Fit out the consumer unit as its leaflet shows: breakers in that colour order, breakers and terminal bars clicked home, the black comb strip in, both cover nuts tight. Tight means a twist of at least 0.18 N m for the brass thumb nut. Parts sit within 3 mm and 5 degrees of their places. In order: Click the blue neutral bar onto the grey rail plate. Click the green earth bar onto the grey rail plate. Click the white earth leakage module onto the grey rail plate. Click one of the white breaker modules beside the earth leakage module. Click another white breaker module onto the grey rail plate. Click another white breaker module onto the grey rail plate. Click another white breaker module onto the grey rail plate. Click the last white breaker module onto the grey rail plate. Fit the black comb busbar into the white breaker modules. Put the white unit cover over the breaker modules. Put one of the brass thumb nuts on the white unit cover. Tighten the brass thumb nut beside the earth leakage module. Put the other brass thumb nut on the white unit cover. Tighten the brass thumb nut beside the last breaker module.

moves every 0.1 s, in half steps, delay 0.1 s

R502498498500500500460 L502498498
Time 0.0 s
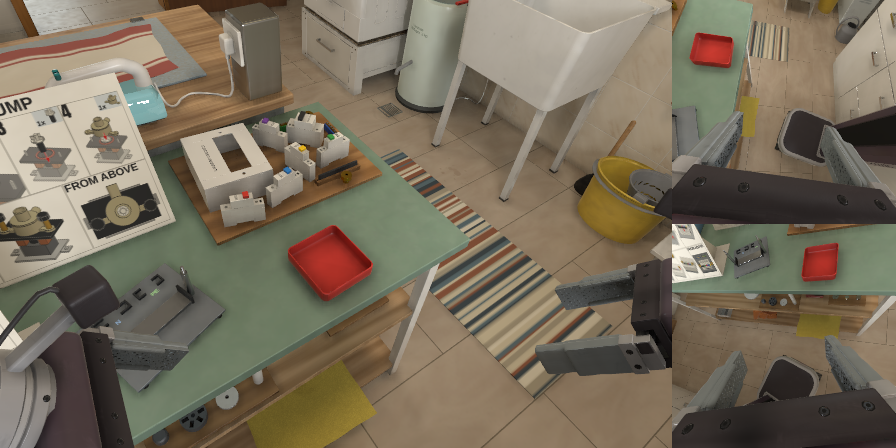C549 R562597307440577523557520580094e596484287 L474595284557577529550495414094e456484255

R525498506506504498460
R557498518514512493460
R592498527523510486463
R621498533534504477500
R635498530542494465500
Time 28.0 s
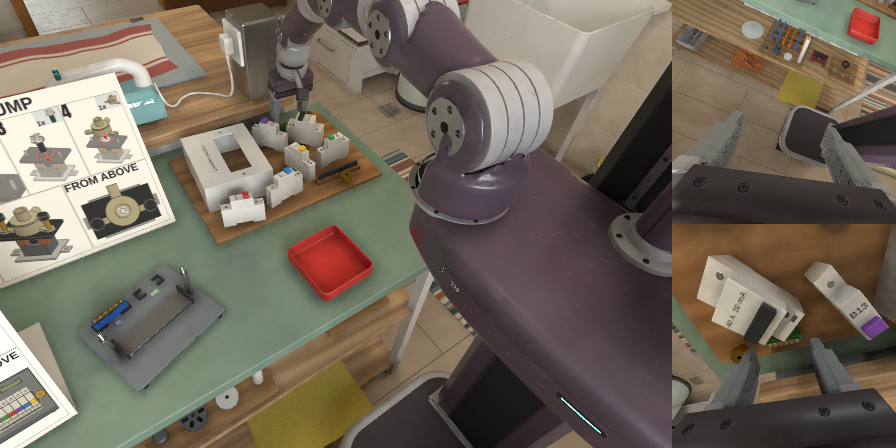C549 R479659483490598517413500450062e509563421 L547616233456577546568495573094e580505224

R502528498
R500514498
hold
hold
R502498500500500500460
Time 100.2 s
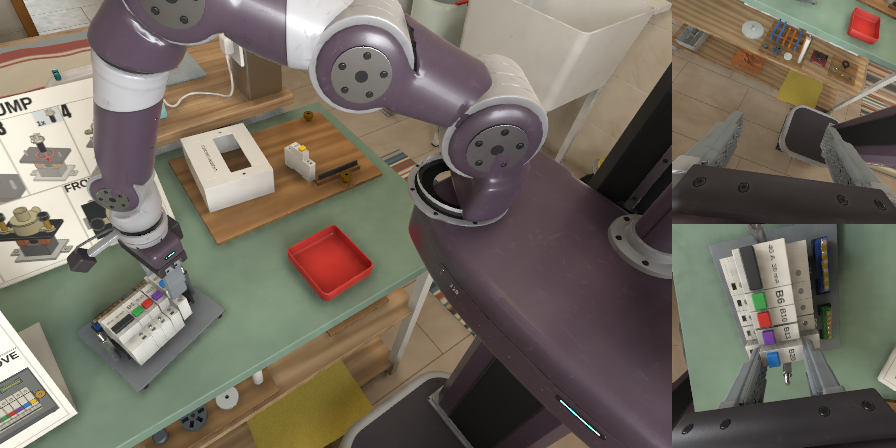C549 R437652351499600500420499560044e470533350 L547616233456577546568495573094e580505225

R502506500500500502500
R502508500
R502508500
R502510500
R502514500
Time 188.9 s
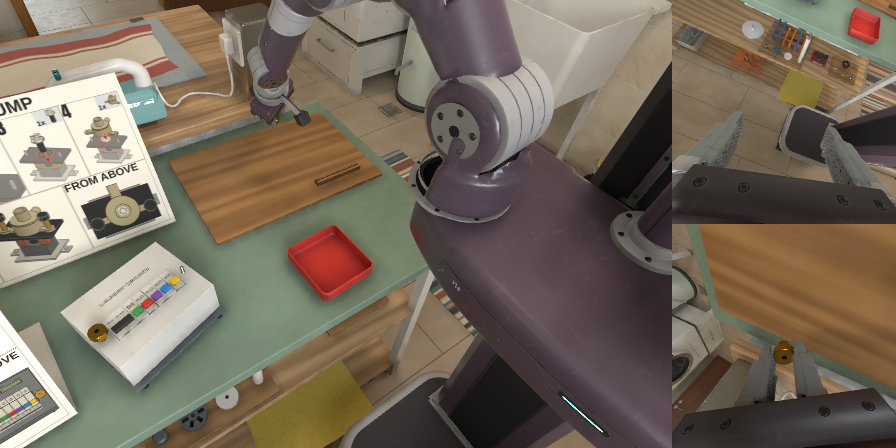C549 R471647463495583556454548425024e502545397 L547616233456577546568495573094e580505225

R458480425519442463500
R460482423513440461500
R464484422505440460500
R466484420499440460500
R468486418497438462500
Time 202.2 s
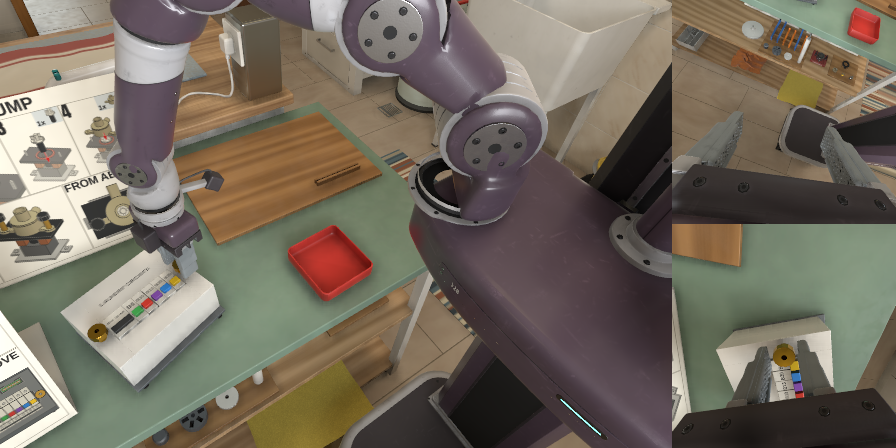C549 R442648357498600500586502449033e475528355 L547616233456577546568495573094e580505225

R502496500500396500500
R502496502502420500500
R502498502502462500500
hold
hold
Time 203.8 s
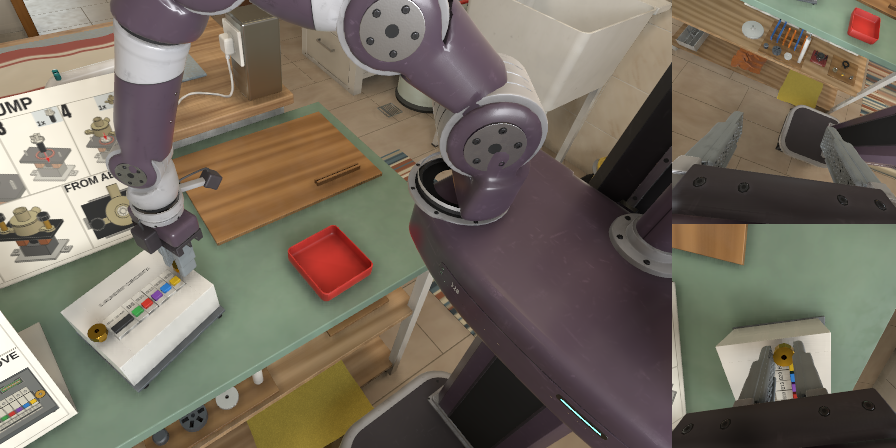C549 R442647357499600501578502437024e475528354 L547616233456577546568495573094e580505225

R502498502498604502500e494498500 Le500500502
R502498502500604500500
R502498502500604500500
R502498502500604500500
R502498502498604500500
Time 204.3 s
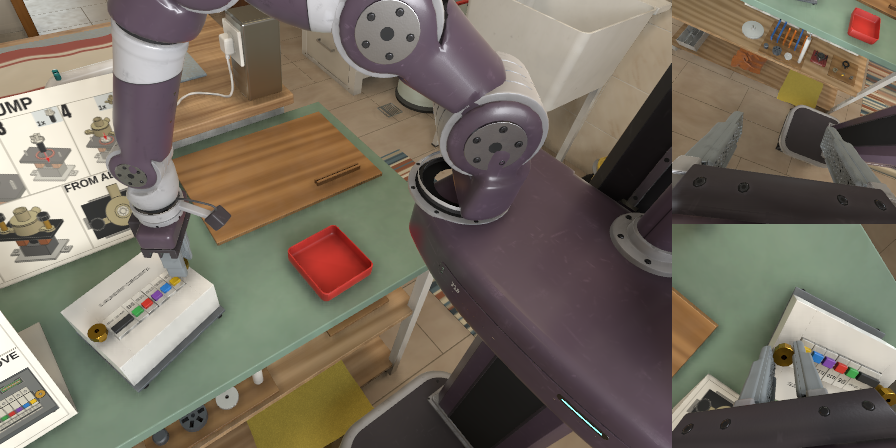C549 R442648357499600501490501400024e474528354 L547616233456577546568495573094e580505225

R502498502498604500500
R502500502500604502500
R502500502500604502500
R502500502500602500500
R502500502498604500500
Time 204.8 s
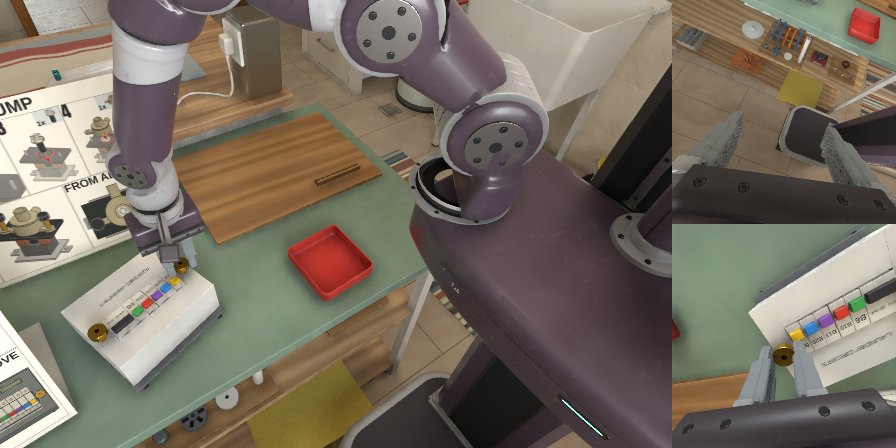C549 R442648357499600501412499453024e475528354 L547616233456577546568495573094e581505225

R502500502498604500500
R502500502500604500500
R502500502500604500500
R502500502500604500500
R502500502500604500500
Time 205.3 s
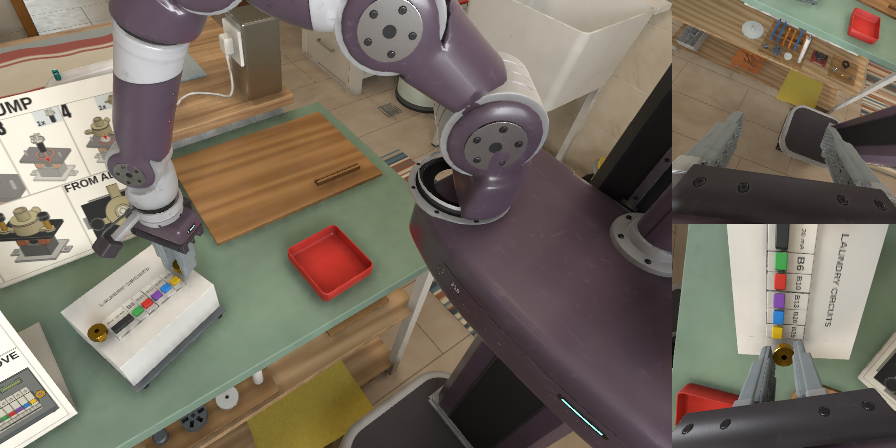C549 R442648357499600500408499538024e475528355 L547616233456577546568495573094e580505225

R504500502500604500500
R504500502500604500500
R504500502500582500500
R504500502500538500500
hold
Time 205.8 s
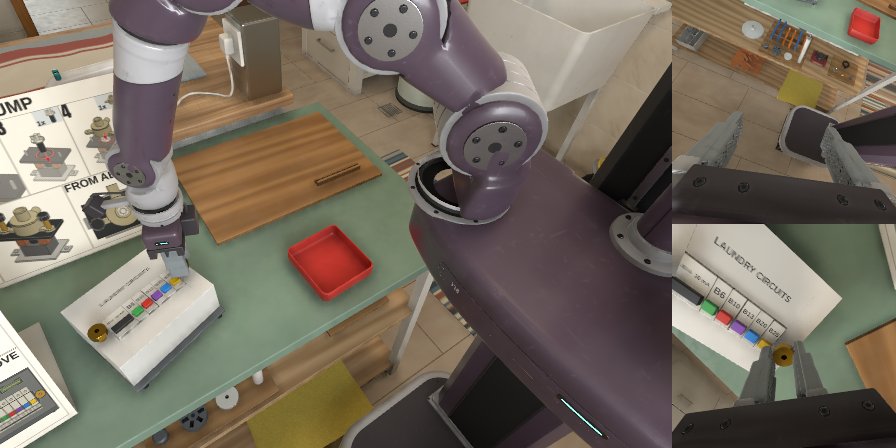C549 R442648357499600500484500599024e475528355 L547616233456577546568495573094e580505225

R504500502500500500500
hold
R504500502500500500514
R504500502500500500509
hold
hold
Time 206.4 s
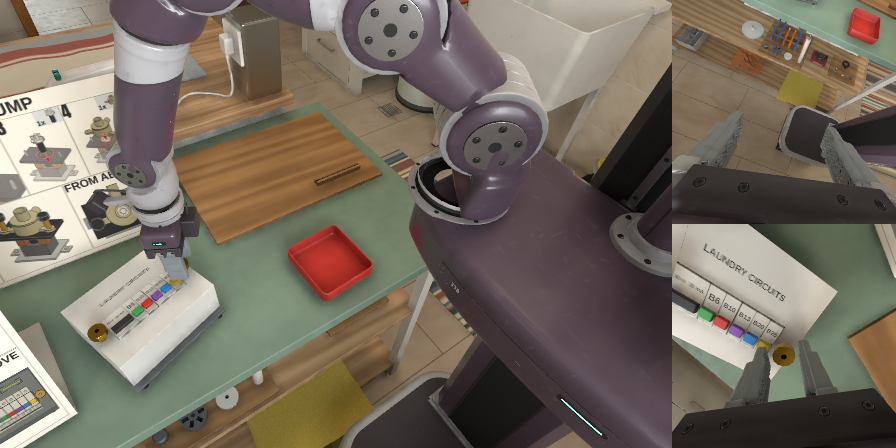C549 R442648357499600500488500599033e475529355 L547616233456577546568495573094e580505225

R500498500500476500500
R500498500500434500500
R502498500500406500500
R502496500500396500500
R502496500500396502500
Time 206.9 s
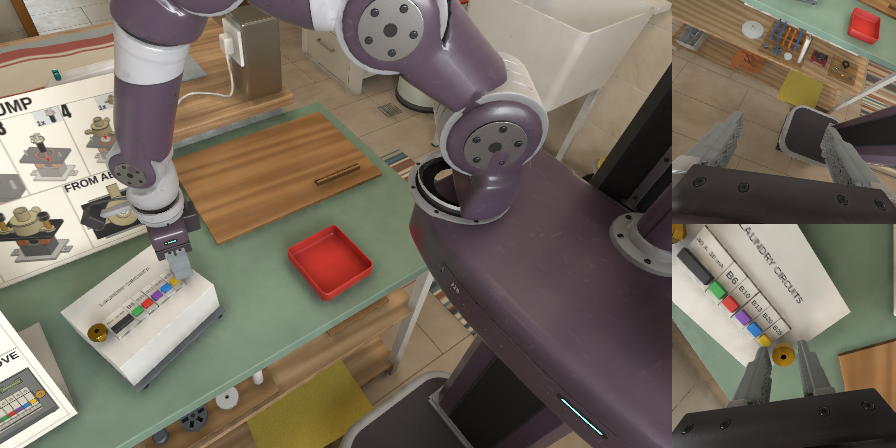C549 R442648357499600500449499586033e475529355 L547616233456577546568495573094e580505225

R502498500500396502500
R502498502500396500500
R502498502500396498500
R502498500500396500500
R502500500500396500500
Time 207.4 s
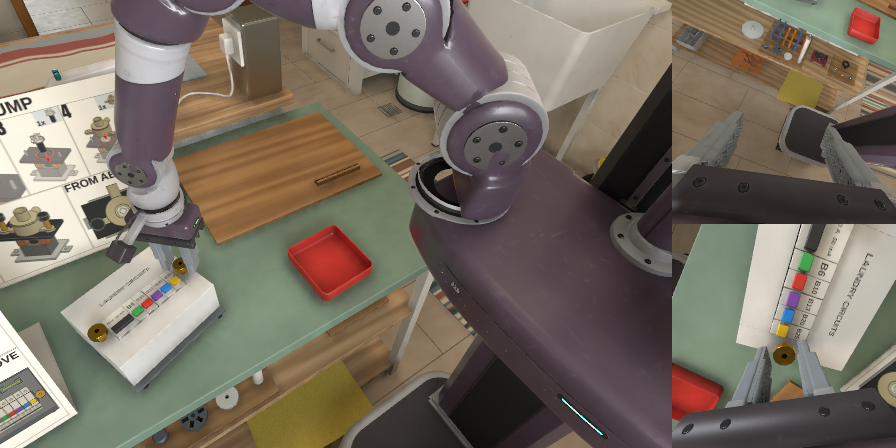C549 R442648357499600500400499505033e475528355 L547616233456577546568495573094e580505225

R502498500500396500500
R502498500500396500500
R502498502502396500500
R502498502502396500500
R500498500500396500500e492498501 Le500500502
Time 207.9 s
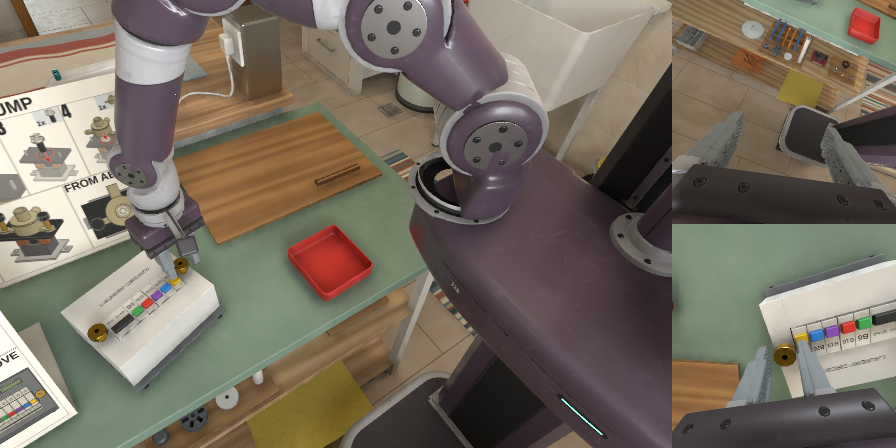C549 R442648357499600501441500419033e475529354 L547616233456577546568495573094e580505225

R502498500500396500500
R502500502500398500500
R502498500500396500500
R502498500500396500500
R502498500502398500500
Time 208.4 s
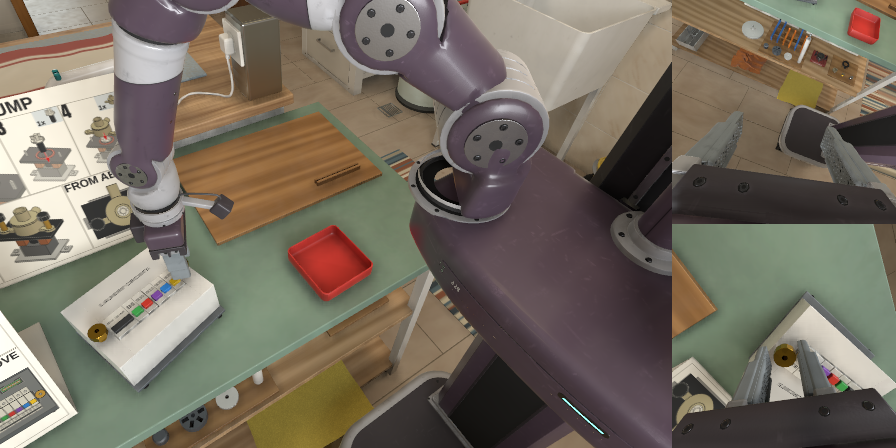C549 R442648357499600500525501403033e474528355 L547616233456577546568495573094e581506226

R502498502502396500500
R500498500500396500500
R502498500500396500500
R502498500500398500500
R502498500500420500500
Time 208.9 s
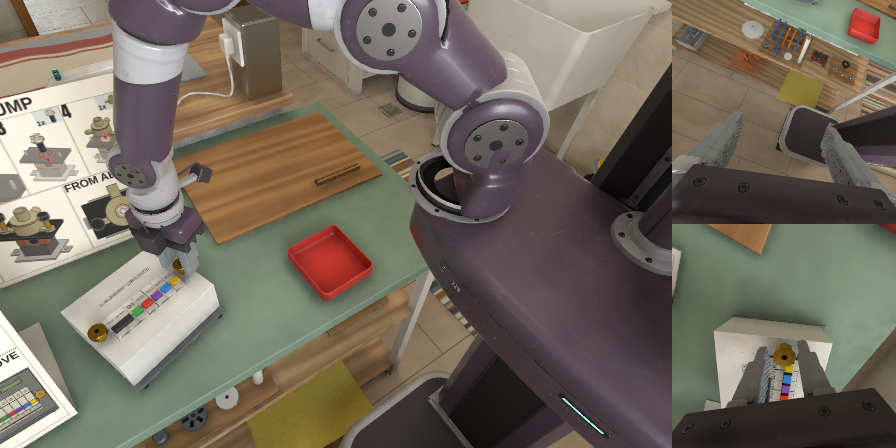C549 R442648357499600500597502476033e474528355 L547616233456577546568495573094e581506226

R504498502500462500500
hold
hold
R502498500500500500467
hold
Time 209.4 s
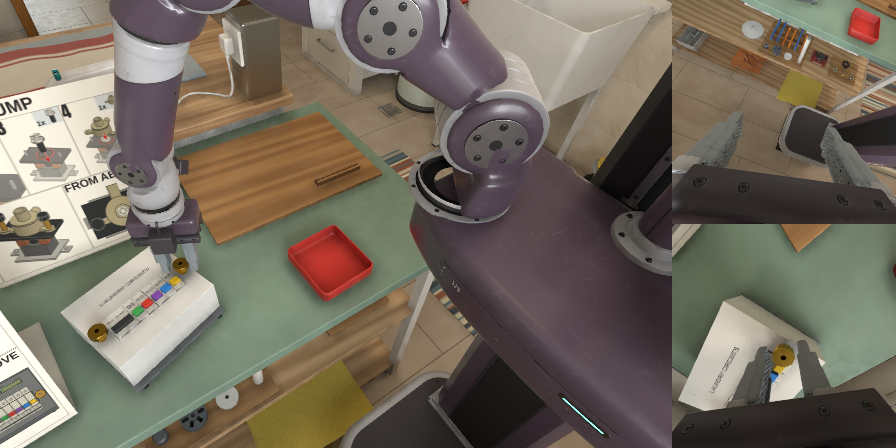C549 R442648357499600500599501513033e475528355 L547616233456577546568495573094e581506226

hold
hold
R502498500500524500500
R502500500500566500500
R502500500500594500500
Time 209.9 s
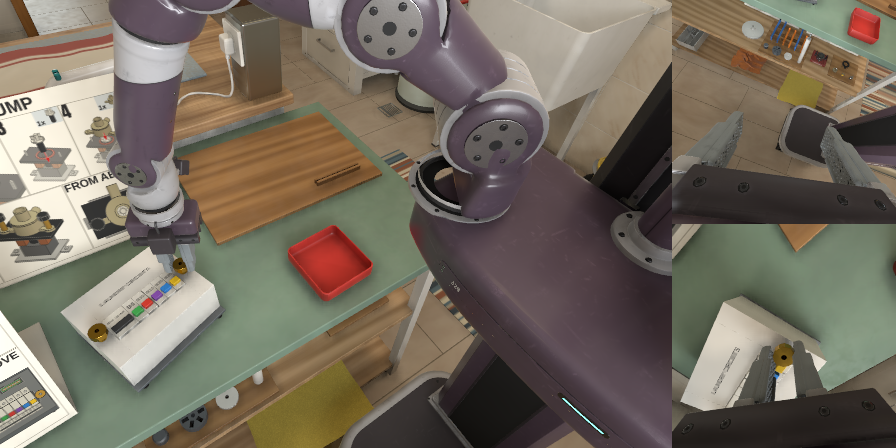C549 R442648357499600500600501506024e475528355 L547616233456577546568495573094e581506226

R502500500500602500500
R502500500500604500500
R502500500500604500500
R502500500500604502500
R502500502500604502500
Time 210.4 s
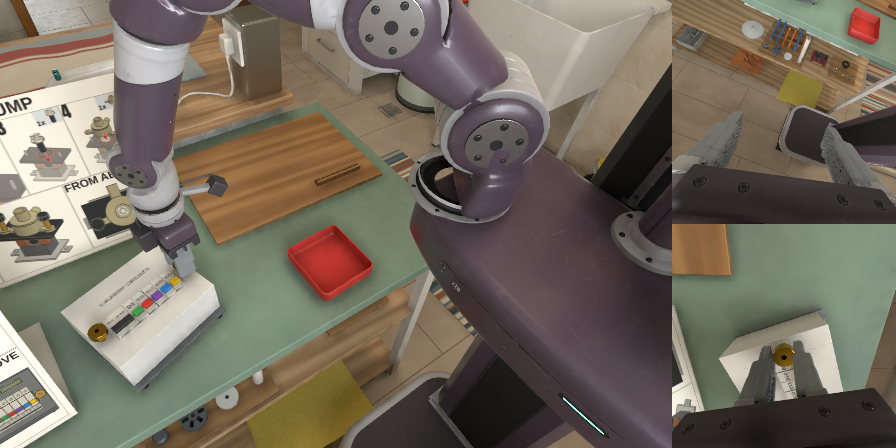C549 R442648357499600501564501423024e475528354 L547616233456577546568495573094e581506226

R500500502500602500500
R500500502500604500500
R500500502498604502500
R500500502498604502500
R500500502500604500500
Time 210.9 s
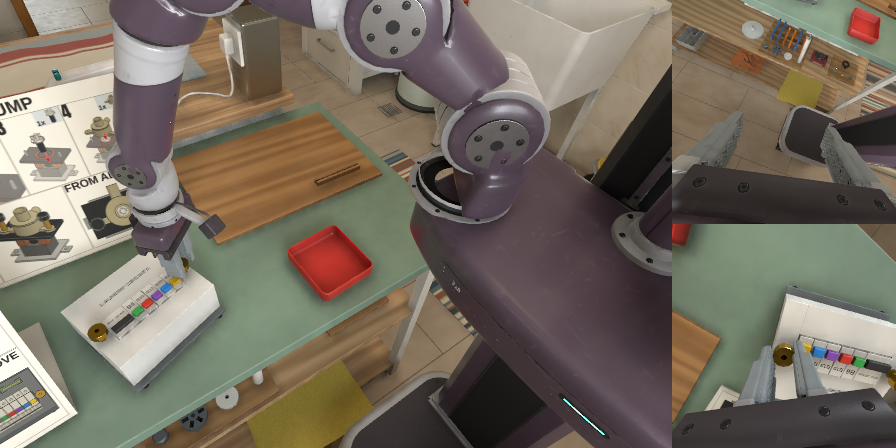C549 R442648357499600501471500404024e475529354 L547616233456577546568495573094e581506226

R500500502500604500500
R502500502500604502500
R502500502500604502500
R502500502500602500500
R502500502498604500500
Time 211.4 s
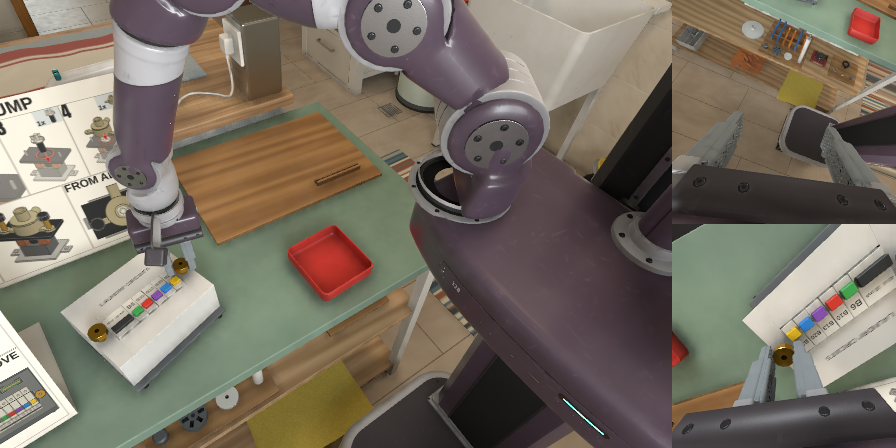C549 R442648357499600501404499471024e475529354 L547616233456577546568495573094e581506226

R502500502498604502500
R502500502500604502500
R502500502500604500500
R502500502500604500500
R502500502500604500500
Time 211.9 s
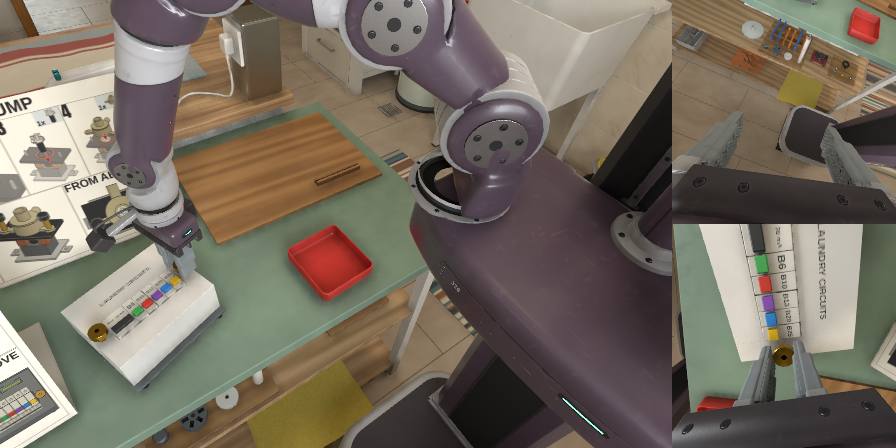C549 R442648357499600500422499563024e475529355 L547616233456577546568495573094e581506226

R502500502500604500500
R502500502500580500500
R504500502500538500500
R504500502500510500500
hold
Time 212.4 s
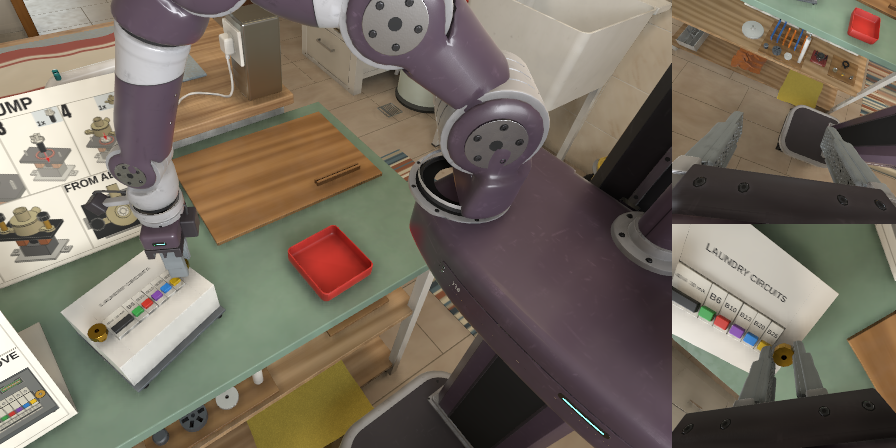C549 R442648357499600500487500599024e475529355 L547616233456577546568495573094e581506226

hold
R504500502500498500514
R504500502500498500509
hold
hold
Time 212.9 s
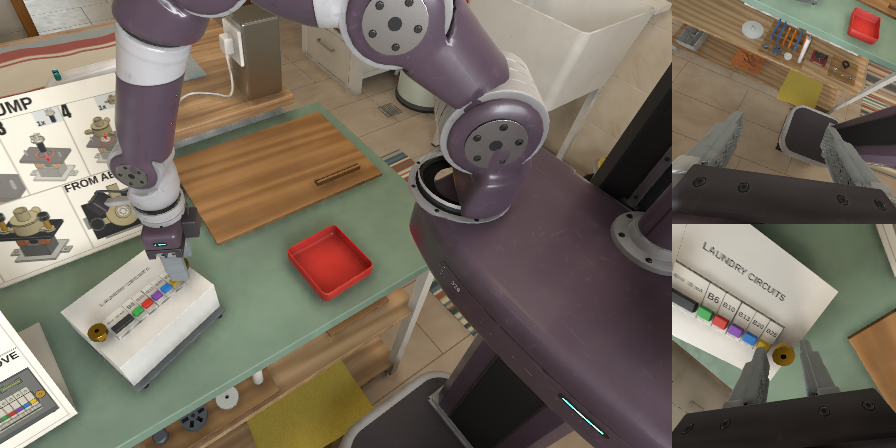C549 R442648357499600500487500599036e475529355 L547616233456577546568495573094e581506226

R500498500500476500500
R500498500500434500500
R500498500500404500500
R502498500500394500500
R502498500500392500500
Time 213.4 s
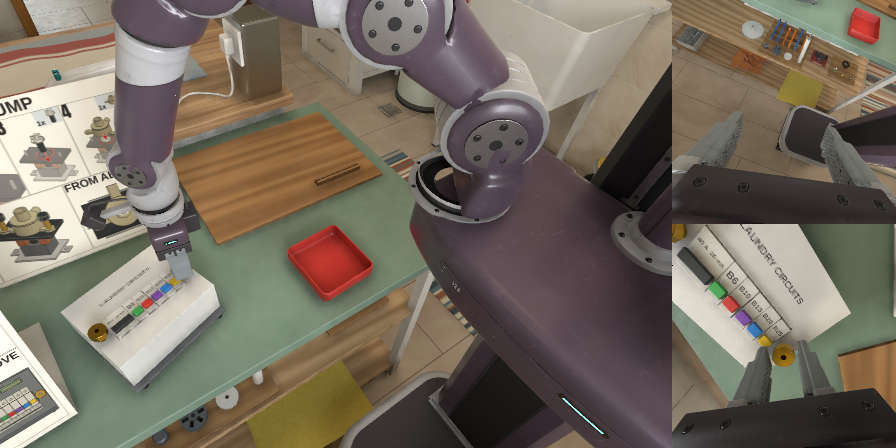C549 R442648357499600500448499585033e475529355 L547616233456577546568495573094e581506226

R502498500500392500500
R502498502500394500500
R502498502500394500500
R502498500500394500500
R502498500500394500500
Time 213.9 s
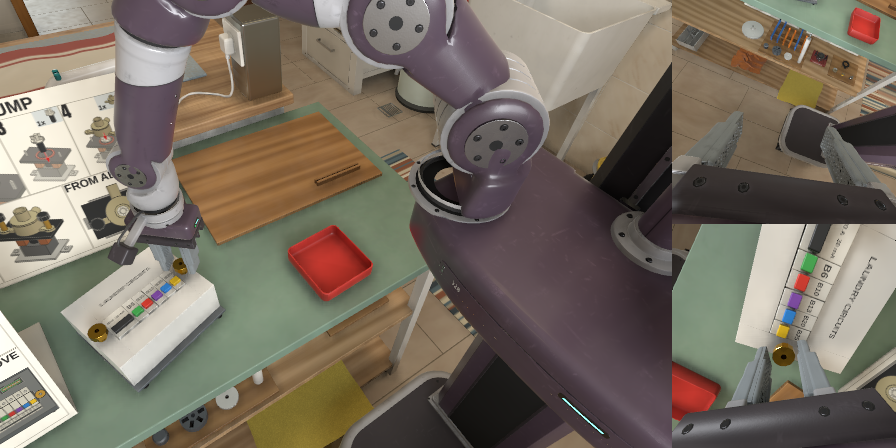C549 R442648357499600501400499501033e475529354 L547616233456577546568495573094e581506226

R502498500500394500500
R502498502500394500500
R502498502500394500500
R502498500500394500500
R502498500500394500500
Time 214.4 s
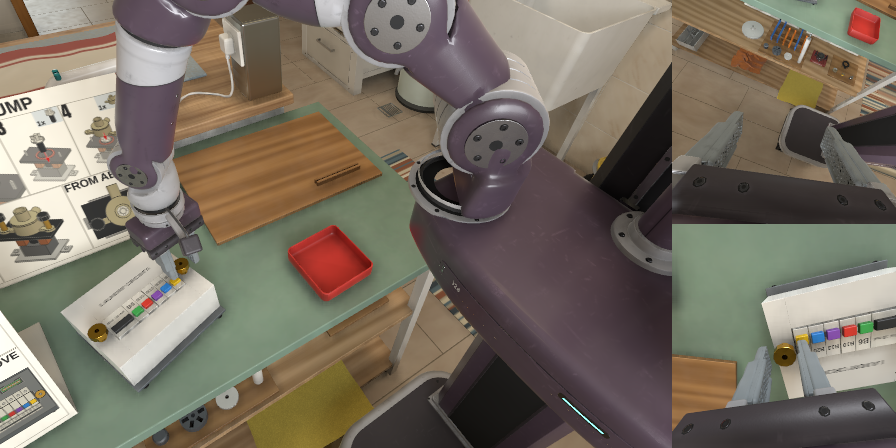C549 R442648357499600500446500416033e475529355 L547616233456577546568495573094e581506226

R502498500502394500500
R502498500502394500500
R500498500500392500500
R502498502500392500500
R502498502500394500500
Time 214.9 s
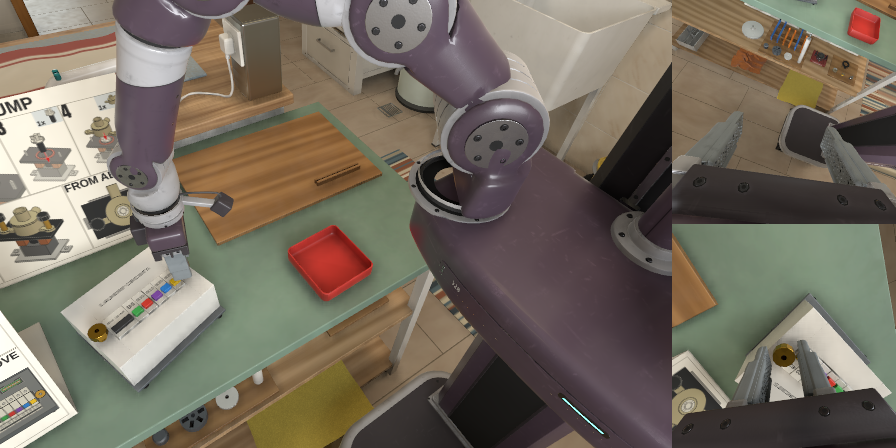C549 R442648357498600500542501409033e475529354 L547616233456577546568495573094e581506226

R502498500500394500500
R502498500502394500500
R502498500502394500500
R502498500500394500500
R502498502500392500500
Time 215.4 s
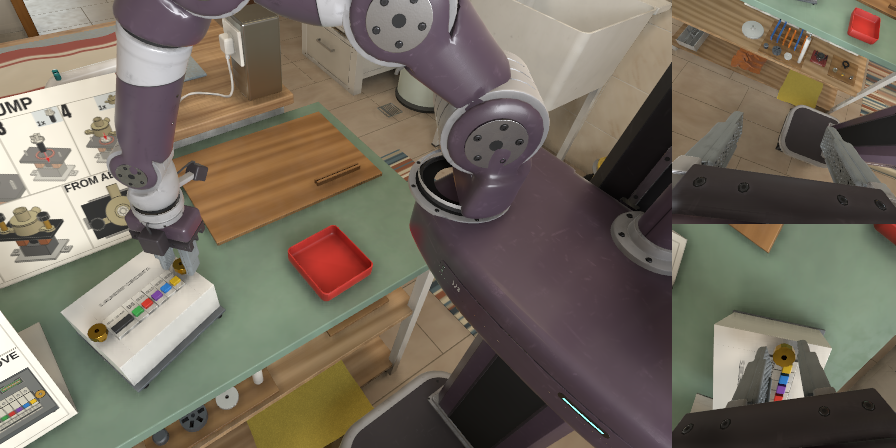C549 R442648357499600501599502487033e476529354 L547616233456577546568495573094e581506226

R502498502500394500500
R502498500500418500500
R502500500500460500500
hold
hold
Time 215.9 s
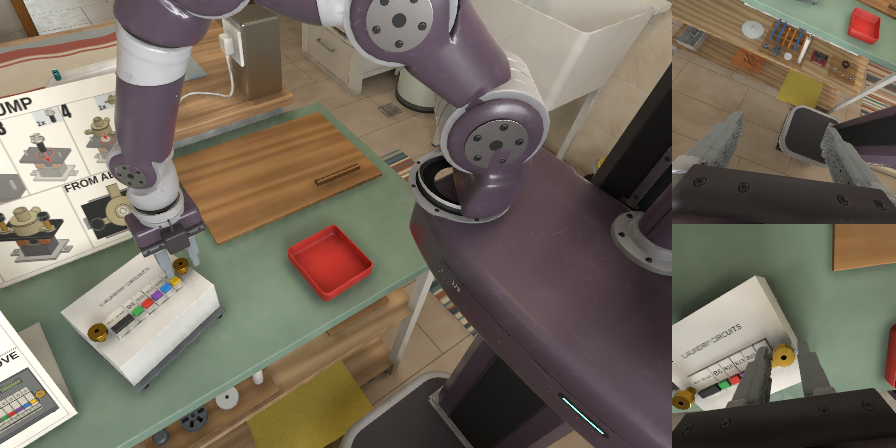C549 R442648357499600500580501560033e476529354 L547616233456577546568495573094e581506226

R502498500500502502467
hold
R502496500500500500500
hold
R502496502500524500500
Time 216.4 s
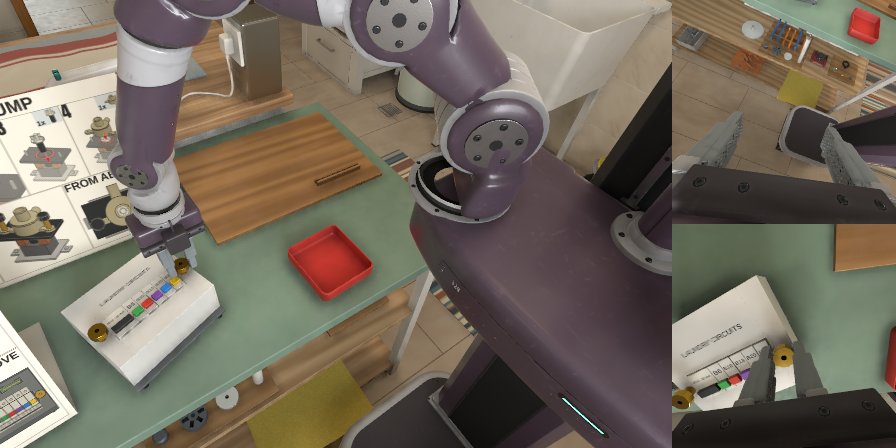C549 R442648357498600500580501560024e476529354 L547616233456577546568495573094e581506226

R502498502500568500500
R502498502500598500500
R502498502500608500500
R502498500500608500500
R502498500500608500500
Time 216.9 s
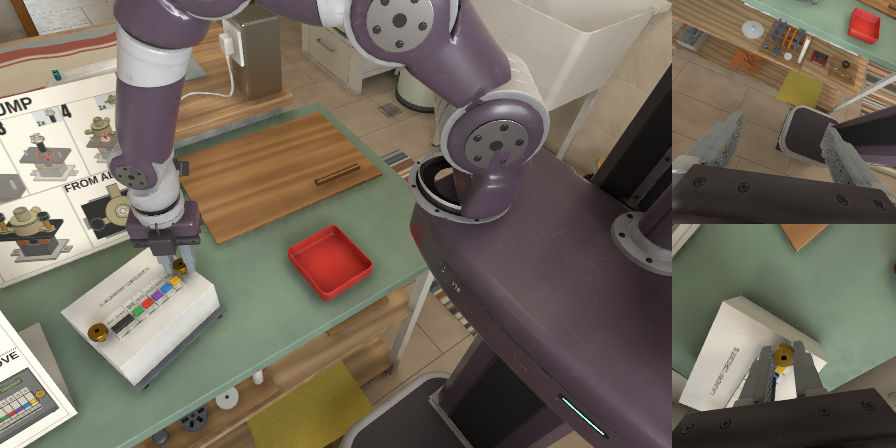C549 R442648357499600501600501501024e476529354 L547616233456577546568495573094e581506226

R502498502498610502500
R502498502500608502500
R502498502500608500500
R502498502500608500500e492496501 Le500500502
R502498502500608500500
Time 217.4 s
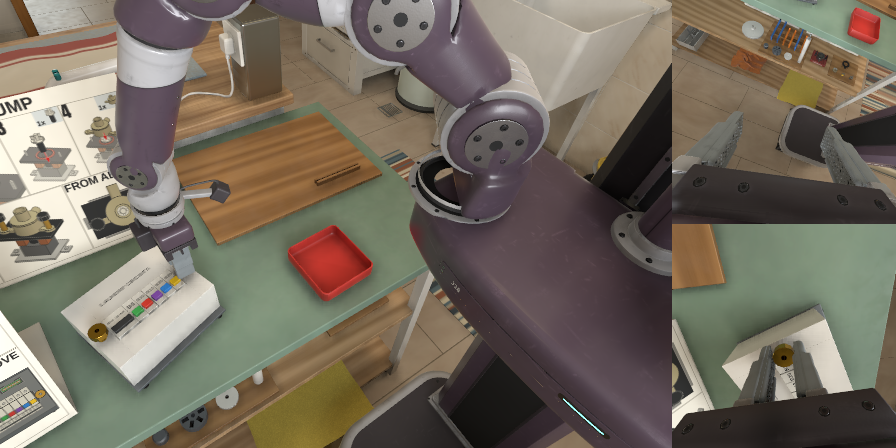C549 R442648357499600501553501415024e476529354 L547616233456577546568495573094e581506226

R502498502498608500500
R502498502500608502500
R502498502500608502500
R502498502500608500500
R502498502498608500500
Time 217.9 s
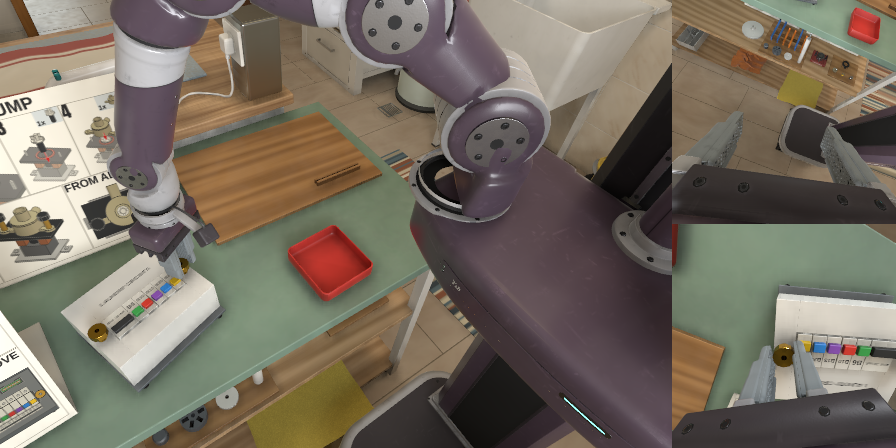C549 R442648357499600501455500411024e475529354 L547616233456577546568495573094e581506226

R502498502498608500500
R502498502500608502500
R502498502500610502500
R502498502500610500500
R502498502500608500500
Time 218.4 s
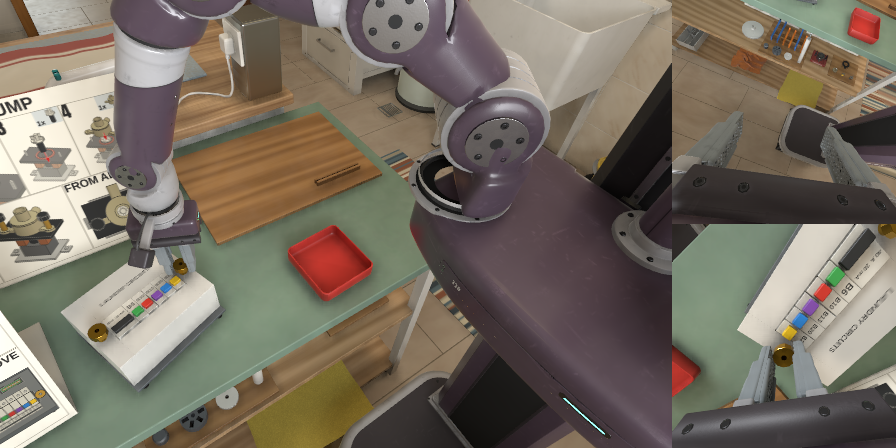C549 R442648357499600501400499493024e475529354 L547616233456577546568495573094e581506226

R502498502500608502500
R502498502500584502500
R502498502500542500500
hold
hold
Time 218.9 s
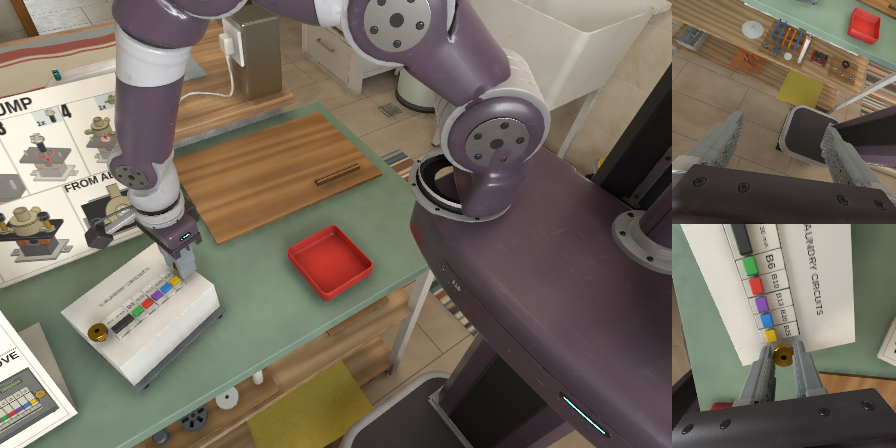C549 R442648357499600500424499565025e475529355 L547616233456577546568495573094e581506226

R502496500500516500500
R502496500500526500500
R502494500500520502500
hold
R502496500500504500500
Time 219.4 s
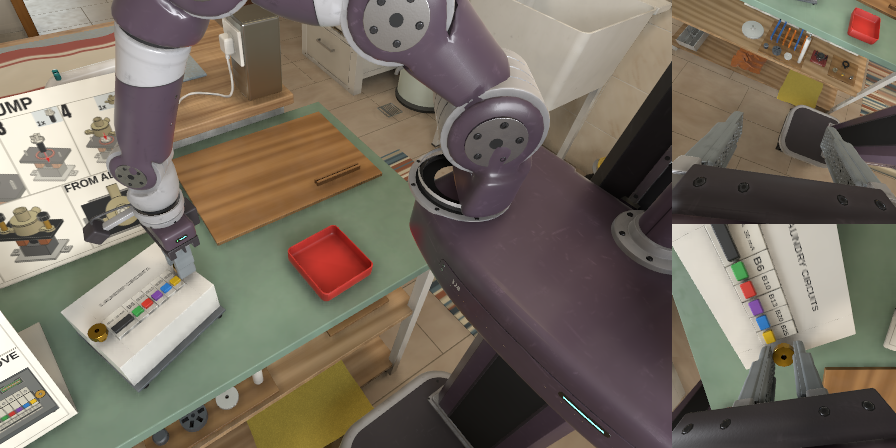C549 R442648357499600500432499573025e475529354 L547616233456577546568495573094e581506226

hold
hold
R502498500500502500515
R502500500500502500511
R504502500
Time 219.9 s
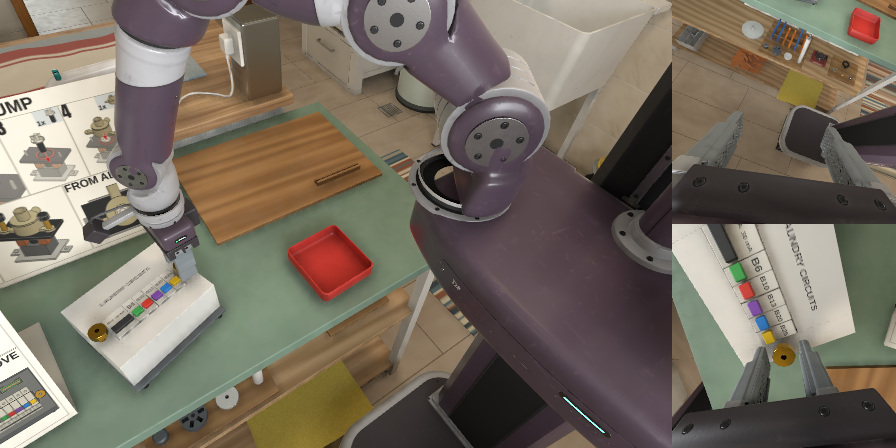C549 R442648357499600501433499574038e475529354 L547616233456577546568495573094e581506226

hold
hold
R502498502
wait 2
R500492498494500506500
R500486496489498515500
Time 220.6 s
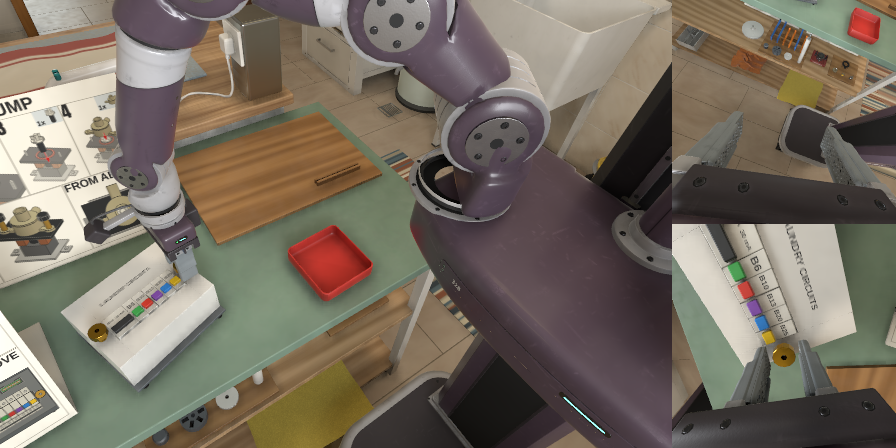C549 R442649357499600501433499575036e475530354 L547616233456577546568495573094e581506226

R500484498487500517500
R500484498487500517500
R500486496485500517500
R498488496485500517500
R498488498485500519500
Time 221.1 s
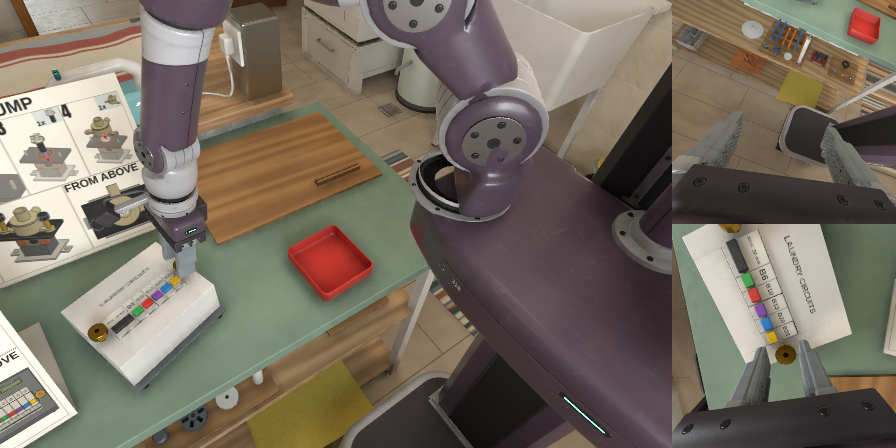C549 R442645356485598489433498574036e480526358 L547616233456577546568495573094e581506226

R496486498485500519500
R498486496485500519500
R498488496485500519500
R498486496483500521500
R498478496482500523500
